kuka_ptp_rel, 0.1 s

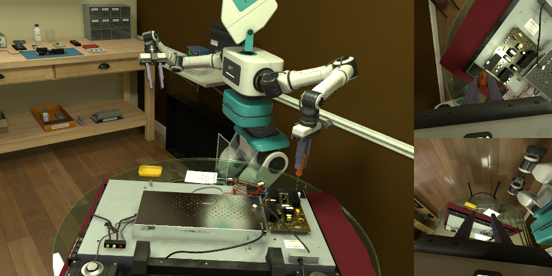R joints 71 40 -40 94 -80 101 143, 480 -133 308, 0 57 -82, -100 -1 0, 46. L joints 59 141 -74 112 -70 78 88, 107 607 214, -1 0 -100, 90 44 0, 23. Torso joints 305. Base. Camera 923 1664 888, -34 -84 -42, -94 35 6

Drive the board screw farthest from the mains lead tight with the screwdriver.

R: PTP_REL {A1 -0.04, A2 0.02, A3 0.00, A4 0.07, A5 -0.01, A6 -0.03, A7 0.02}
L: PTP_REL {A1 1.45, A2 -0.35, A3 -0.29, A4 -0.38, A5 -0.54, A6 1.10, A7 -11.92}
L: GRIP(0.3)
